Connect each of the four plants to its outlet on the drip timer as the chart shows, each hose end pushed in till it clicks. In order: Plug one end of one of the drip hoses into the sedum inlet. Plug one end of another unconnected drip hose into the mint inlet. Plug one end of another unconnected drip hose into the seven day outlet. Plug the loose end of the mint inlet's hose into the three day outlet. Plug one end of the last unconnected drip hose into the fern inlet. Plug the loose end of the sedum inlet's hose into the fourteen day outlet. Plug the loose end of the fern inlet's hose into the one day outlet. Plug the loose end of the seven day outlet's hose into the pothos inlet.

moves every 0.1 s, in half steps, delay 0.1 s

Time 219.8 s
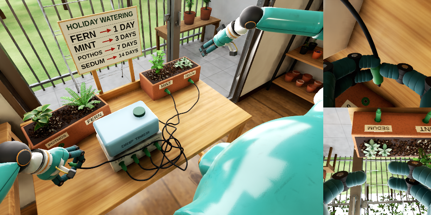C544 R549594438457574552423500436026t500478630i512521631m488521631e645556383 L429636320514591539457541419003t500512629i512496630m488488633e425577223

hold
hold
hold
hold
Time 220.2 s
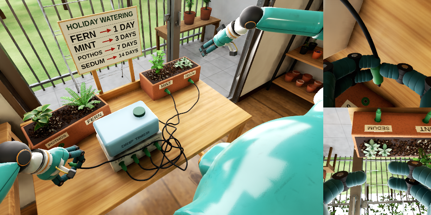C544 R549594438457574552423500436026t500478630i512521631m488521631e645556383 L429636320514591539457541419003t500512629i512496630m488488633e425577223

Lt500488492i500508495
Lt500488493i500507495
hold
Lt500488492
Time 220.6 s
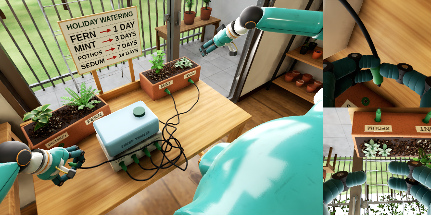C544 R549594438457574552423500436026t500478630i512521631m488521631e645556383 L429636320514591539457541419003t500512629i512496630m488488633e425577223

Lt500488493
hold
hold
hold
